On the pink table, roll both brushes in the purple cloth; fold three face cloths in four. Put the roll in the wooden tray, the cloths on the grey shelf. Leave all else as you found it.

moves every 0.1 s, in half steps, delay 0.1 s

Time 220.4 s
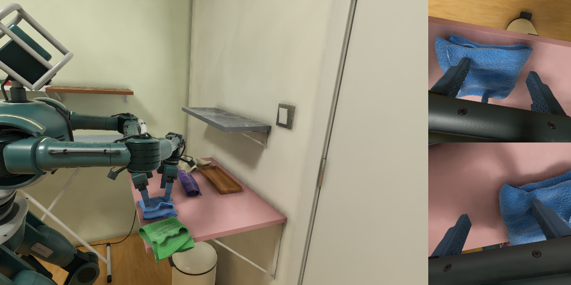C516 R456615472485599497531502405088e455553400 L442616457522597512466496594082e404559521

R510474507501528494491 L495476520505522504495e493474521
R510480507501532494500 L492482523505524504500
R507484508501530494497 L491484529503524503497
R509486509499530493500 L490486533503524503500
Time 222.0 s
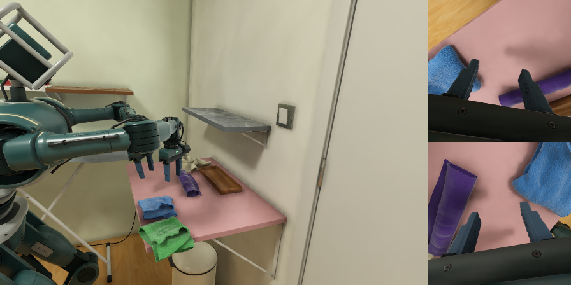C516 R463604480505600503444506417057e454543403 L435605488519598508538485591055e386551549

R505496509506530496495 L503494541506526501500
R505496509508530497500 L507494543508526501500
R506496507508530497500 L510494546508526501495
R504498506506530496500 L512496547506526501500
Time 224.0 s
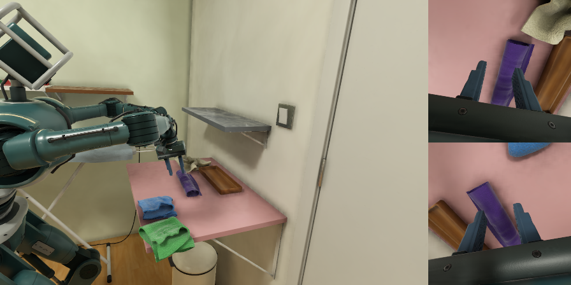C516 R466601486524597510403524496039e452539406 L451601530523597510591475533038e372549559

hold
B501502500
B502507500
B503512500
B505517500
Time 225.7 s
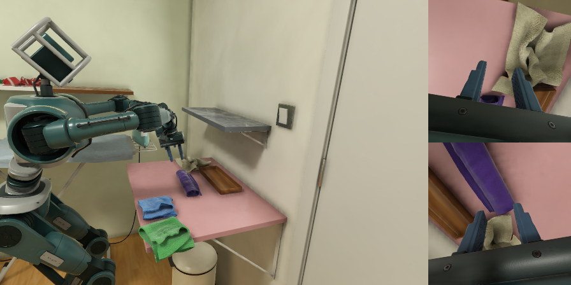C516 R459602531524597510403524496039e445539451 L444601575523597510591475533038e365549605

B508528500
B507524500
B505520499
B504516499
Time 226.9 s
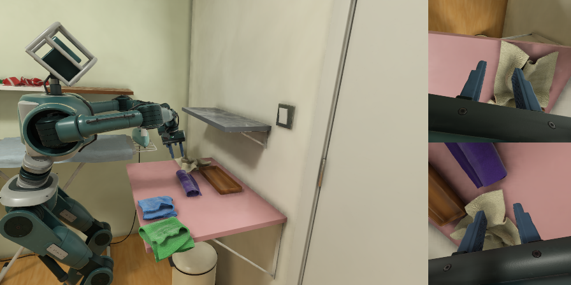C516 R459606547520598508402520496039e443543468 L444606591519598508592479533038e366552617

R523546513496502514500 L525550513494502513500
R524546511494502513500 L526550516494500513500
R524548511493502515500 L526550516494500513500
R523548513493502515500 L526550516496500514500
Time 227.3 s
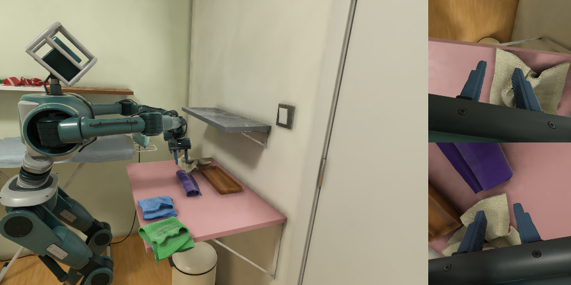C516 R465616549509600504400509497039e442551475 L450617594509600504594490533038e373557612

R520544509494502513500 L525544513497500512500
R515538507495500511500 L519538511495500511500
R507528503497500507500 L510530507
R502520501 L504520502
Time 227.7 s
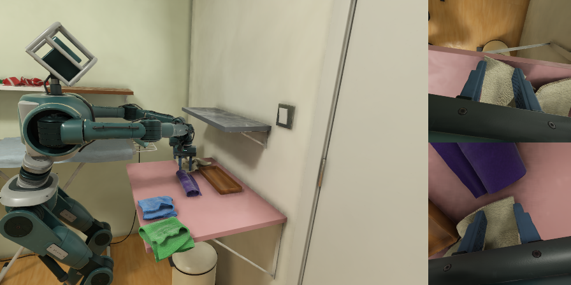C516 R468624551500600500400500497039e439557481 L454625597501600501594499533038e379561607

R500510500 L502512501500500500500
R500506500500500500497
R500508500500500500496 L500510500
R500506500
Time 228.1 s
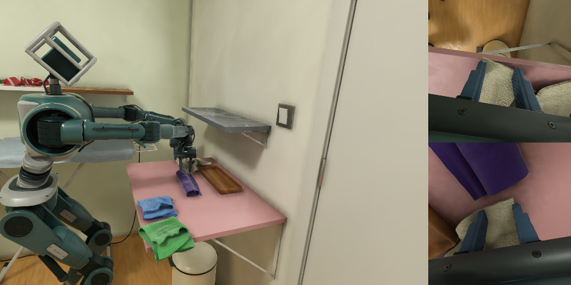C516 R468625551500600500400500497036e439559483 L454626597502600500594498533038e379562606

hold
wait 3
R500506500500500500497 L498510499501500503494
R498506499500500500490 L496510498501500503490
R496506498
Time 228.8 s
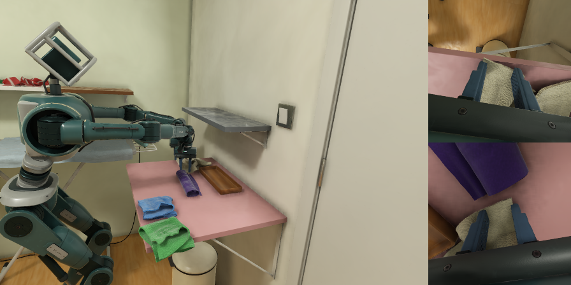C516 R468625551501600500400501497026e439559482 L454626597502600501594498533028e379562606

R496506500499500502495 L494510499499500502493
R496506500 L492510499
R496506500499500502495 L492510499499500502494
R494506499 L492508499
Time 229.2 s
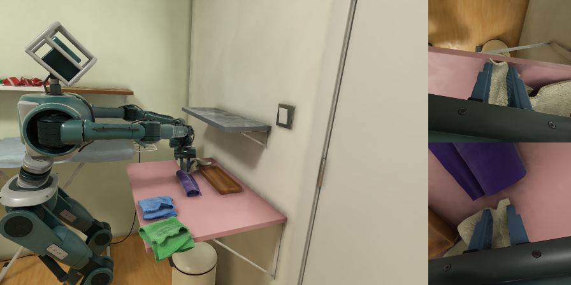C516 R467625551500600500400500497016e439559482 L454626596503600500594497533016e379562607

R496506500500500500494 L491510500500500504494
R496506500 L491510500
R496506498500500500497e502492496 L492510499501500503497
R494506499
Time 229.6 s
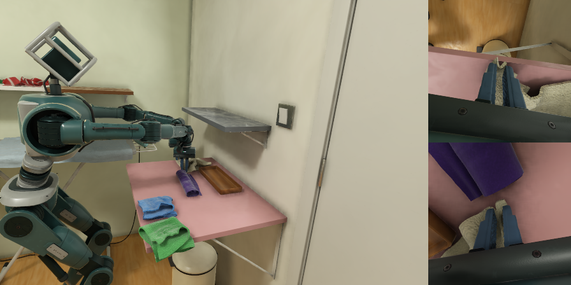C516 R466625551500600501400501497007e439558481 L453626596502600501594498533007e378562607

R494506499499500502497 L493510501
hold
R498506499499500502505 L494510499
hold
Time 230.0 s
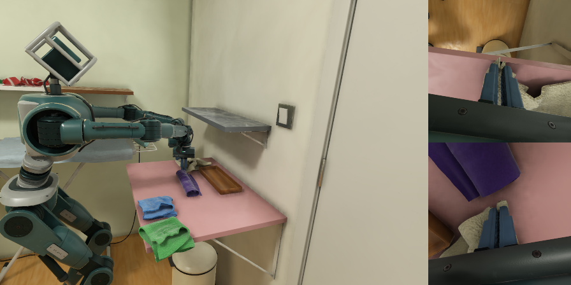C516 R466625551500600501400500497003e439557481 L452626596503600501594497533006e378562607

hold
hold
R502502501 L502502501500500500500
hold
R500502500
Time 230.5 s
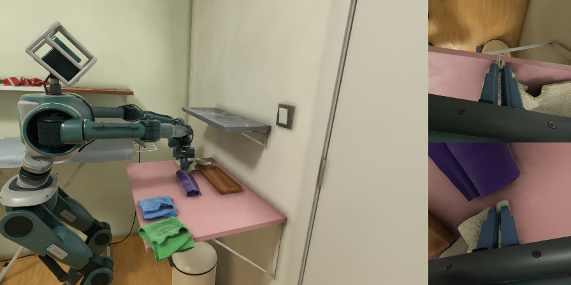C516 R466625551499600500400500497006e439558482 L453626596503600501594497534006e378562608

hold
hold
R500502500500500500495 L498502499500500500495
hold
L499504502
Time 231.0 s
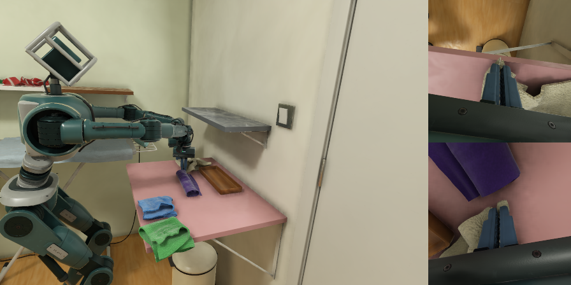C516 R466625551500600500400500497002e439557481 L452625596503600500594497534003e377562608

hold
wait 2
R492492499501494498500 L486494498
R483480494502488496500 L471482496502498501500
R475462493502484495500 L457466494503498499500
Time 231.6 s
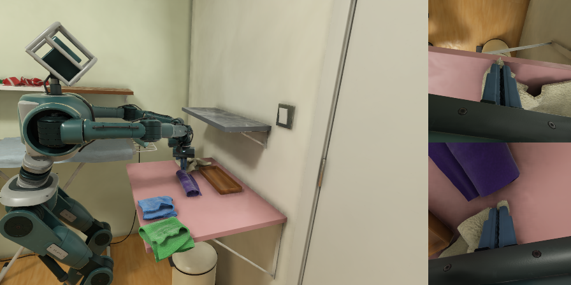C516 R464624551501600501400501494002e441556479 L451625596503600501594497534003e375561610

R470450489501480492500 L450454493502498496500
R468444488501482492500 L451446496502498495500
R468440488501484492500 L455440497502498495500
R473436488501486494500e503456473 L460436497502498495500
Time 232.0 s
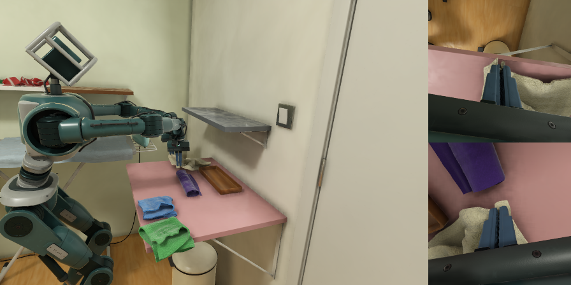C516 R458613548507600503402507481002e443548472 L440614594506600503593493535003e365556618

R475434487501488494500e500450476 L461434498502496495500
R474432488502488495500 L466432498502496495500e463466518
R473432488502488495500 L469430497502498495500e470466513
R473432486501488494500 L468432494502498495500e471470511
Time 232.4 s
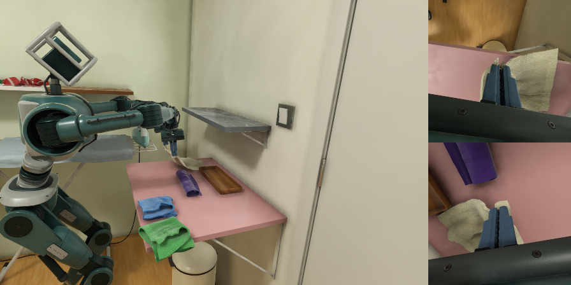C516 R452598545512599505405513472002e443538467 L432600594511599505592488537003e357549622

R473432486500490496500 L467432490502498495500
R504508502500502500500 L500500500500500500500
hold
hold
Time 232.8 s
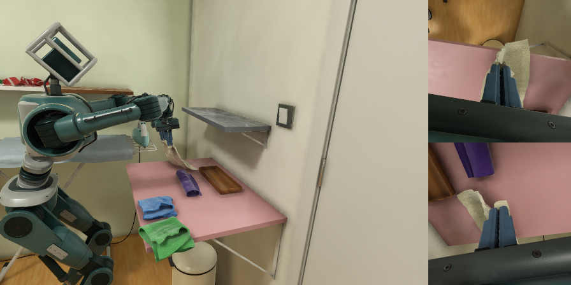C516 R450594544513599505406514470002e443537466 L430596593512599505592487537003e356549622

hold
hold
hold
hold
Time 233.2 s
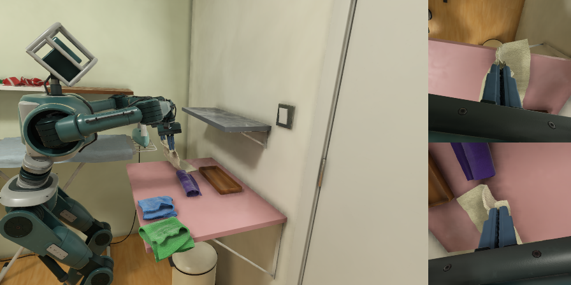C516 R450594544513599506406514470002e443537466 L430596593512599505592487537003e356549622

hold
hold
hold
hold
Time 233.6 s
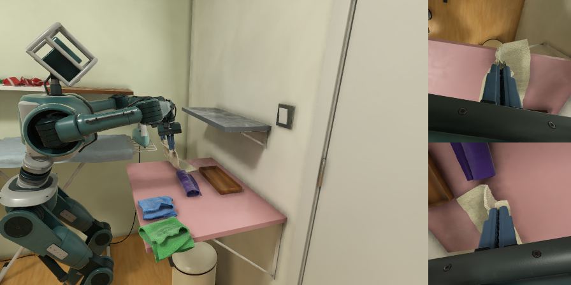C516 R450594544513599506406514470002e443537466 L430596593512599505592487537003e356549622

R501486494500498500500 L502484495
R505468489500496500500 L505468489501498498500
R508448482500494500500 L510442483502498496500
R501506498500500500500 L502500496500500500500
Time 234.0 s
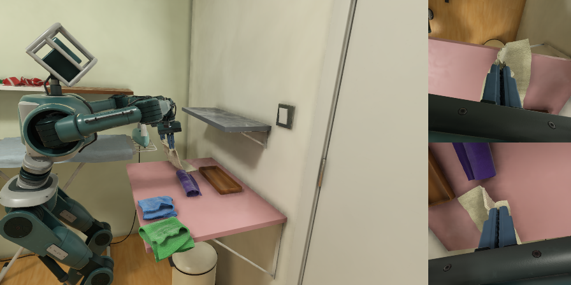C516 R451589543513599506406514469002e442535464 L430595593511599505592488538003e357548622

hold
hold
hold
L503496497
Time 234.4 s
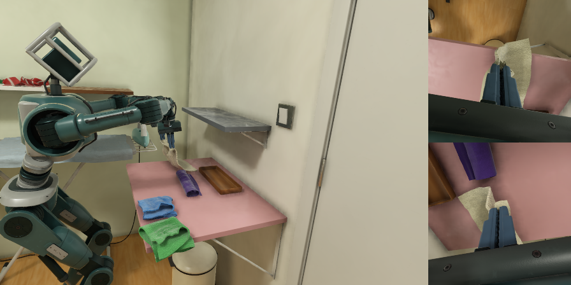C516 R450591544513599505406514469002e443536465 L430595593511599505592489538003e357548622

hold
hold
hold
hold
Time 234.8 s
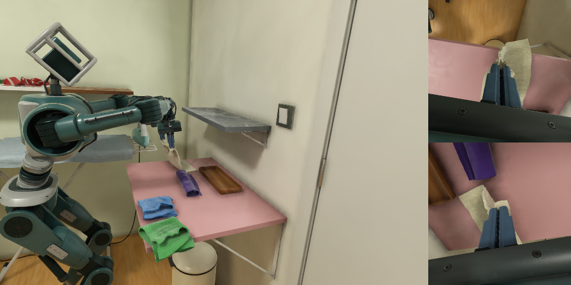C516 R451591544513599505406514469002e443536465 L430595593511599505592488538003e357548622

hold
hold
hold
hold
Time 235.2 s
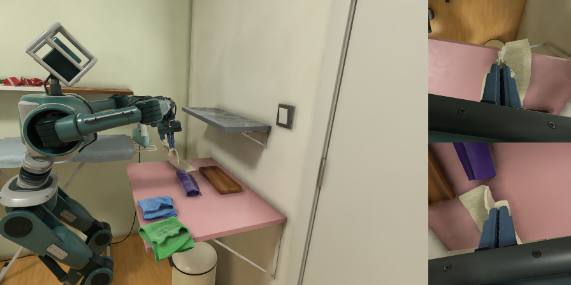C516 R451592544513599505406514469002e443536465 L430595593511599505592488538003e357548622

hold
hold
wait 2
R502508496 L502502496
R500518496500496500500 L502510495
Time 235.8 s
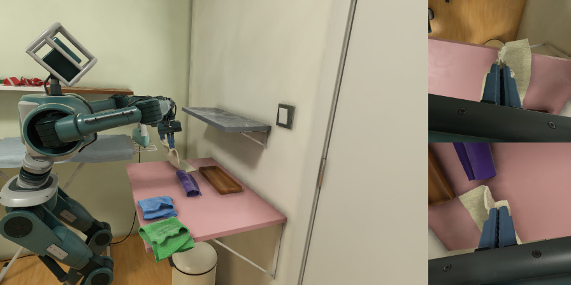C516 R451592544513599505406514469002e443537465 L430595593511599505592488538003e357549622

R500530496500494500500 L502522495501498498500
R498538499500494500500 L499532497
R496540498500492500500 L499534497501498498500
R497540497500492500500 L502530496502498496500
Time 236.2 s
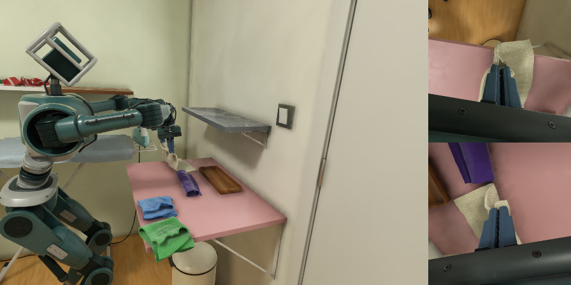C516 R450600543513599506407514465002e444541464 L430602591512599505591487538003e357551622

R499532497500494500500e501508503 L502524496
R498522499e500504500 L499518497
R498510499500498500500
L500502500
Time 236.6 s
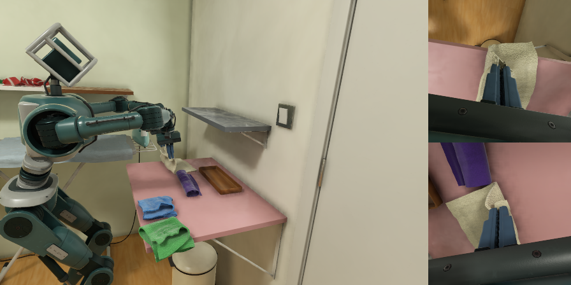C516 R450605543512599506408514462002e444543464 L430606591513599506591486539003e357553622

hold
hold
R501498503 L502500501
R502498505 L502498505 B498498500
R503500508 L503498508 B496497500
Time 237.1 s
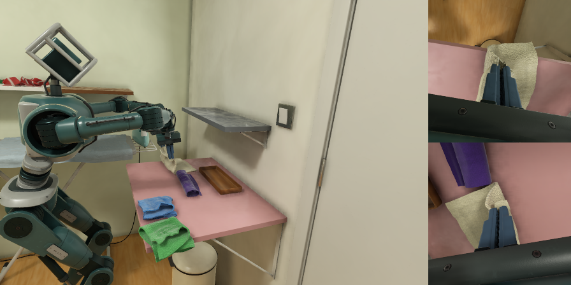C516 R450605543512599506408514462002e444543464 L430606591513599506591486539003e357553622

R504500511 L504498511 B495495500
R506498516 L506500516 B494494500
R509500519 L510500522 B493493500
R510500522 L510498522 B492492500
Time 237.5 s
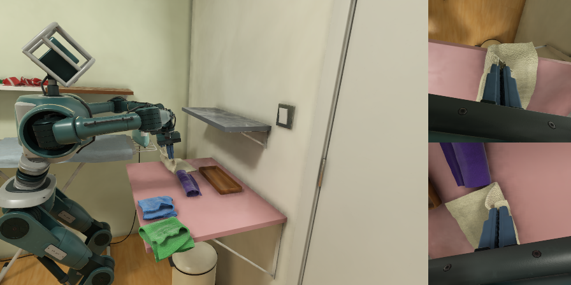C516 R450605543512599506408514462002e442543464 L430606591513599506591486539003e355553619

R511498525 L511500525 B490491500
R512500527 L512500527 B489490500
R511500529 L512500527 B489489500
R511500529 L512500527501498498500 B489489500
